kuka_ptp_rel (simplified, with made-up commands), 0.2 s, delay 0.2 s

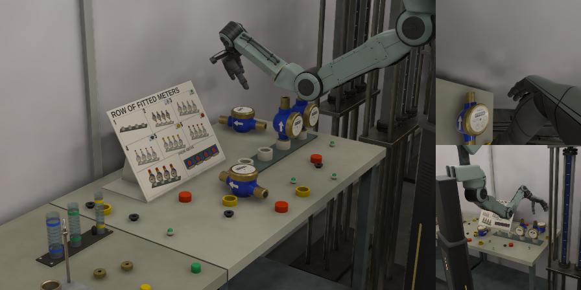R joints -24 49 69 -41 -94 17, 784 160 207, -6 -43 -90, 97 -23 5, 104, tips 20 -5 149, 27 117 150, 6 118 149, -16 118 146. Torso joints 650. Base. Camera -1325 1573 941, 79 -49 -37, -53 -85 0

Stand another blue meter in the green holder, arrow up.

PTP_REL {A1 0.99, A2 -0.10, A3 -4.81, A4 1.11, A5 1.89, A6 6.18}
GRIP(103.7)
